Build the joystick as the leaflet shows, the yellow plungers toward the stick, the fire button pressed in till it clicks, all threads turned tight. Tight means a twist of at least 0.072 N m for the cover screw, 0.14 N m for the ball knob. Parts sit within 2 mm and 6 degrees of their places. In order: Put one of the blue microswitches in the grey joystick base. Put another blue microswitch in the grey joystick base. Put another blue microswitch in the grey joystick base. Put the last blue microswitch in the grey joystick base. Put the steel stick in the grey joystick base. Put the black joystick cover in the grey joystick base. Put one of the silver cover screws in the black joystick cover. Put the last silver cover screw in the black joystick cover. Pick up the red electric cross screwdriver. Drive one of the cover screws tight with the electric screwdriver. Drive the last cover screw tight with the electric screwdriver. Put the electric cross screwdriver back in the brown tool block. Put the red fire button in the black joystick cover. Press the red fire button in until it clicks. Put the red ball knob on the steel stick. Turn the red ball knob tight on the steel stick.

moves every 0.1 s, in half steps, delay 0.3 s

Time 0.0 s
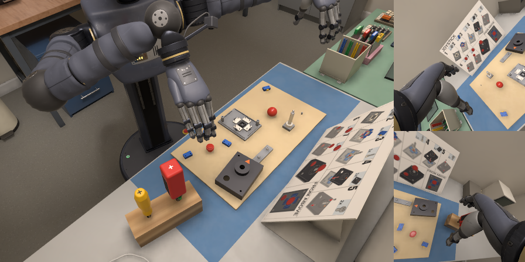C550 R496617358500600500548500412096t515488623i521606624m504606625r487607622l472604602e410600365 L577609434500600500452500588096t515512623i521394624m504394625r487393622l472396602e570612518

hold
R500496500 L500496500
R500484500e500484500 L500484500e500484500
R500470500e500470500 L500470500e500468502
R498458502e500460500 L498458502e500460500
R498450502e502454502 L498448502e500458494
R500452500e502456502 L500452500e500458494
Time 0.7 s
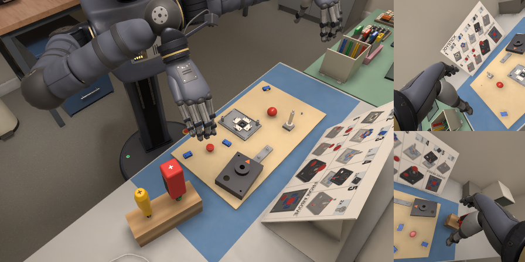C550 R496616358500600500548500412096t515488623i521606624m504606625r487607622l472604602e410598365 L577608434500600500452500588096t515512623i521394624m504394625r487393622l472396602e570610517

R500462500e500462500 L500462498e500462498
R500464500e500462500 L500464498e500462500
R500466500e500464500 L498466500e500464502
R500466500e500466500 L498464502e500466502
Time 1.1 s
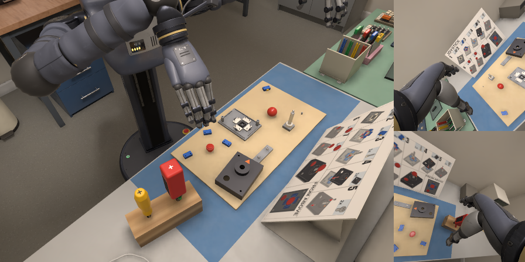C550 R496604358500600500548500412096t515488623i521606624m504606625r487607622l472604602e411589365 L577596434500600500452500588096t515512623i521394624m504394625r487393622l472396602e570601517

R500464500e500466500 L500464500e500466500
R500466500e500466500 L500466500e500466500
R500468500e500466498 L500468500e500466500
R498466500e498464498 L500466500e500462502
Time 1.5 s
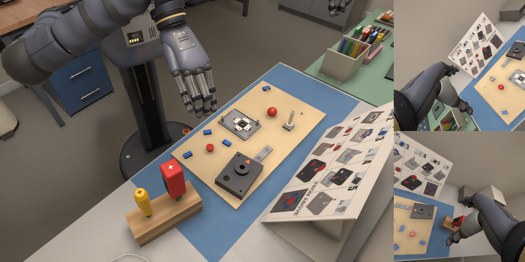C550 R496596358500600500548500412096t515488623i521606624m504606625r487607622l472604602e411581365 L577588434500600500452500588096t515512623i521394624m504394625r487393622l472396602e570593517

R498468500e498464498 L500470500e500462506
R498482500e498478498 L498480500e500474506
R500494500
hold
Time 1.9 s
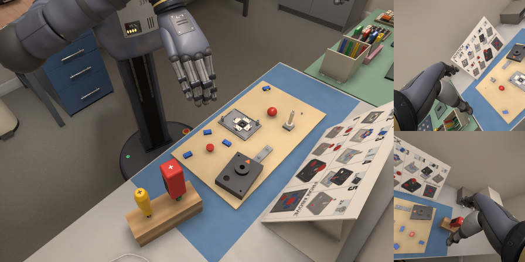C550 R496589358500600500548500412096t515488623i521606624m504606625r487607622l472604602e411573365 L577581434500600500452500588096t515512623i521394624m504394625r487393622l472396602e570585517

hold
hold
hold
B503500501
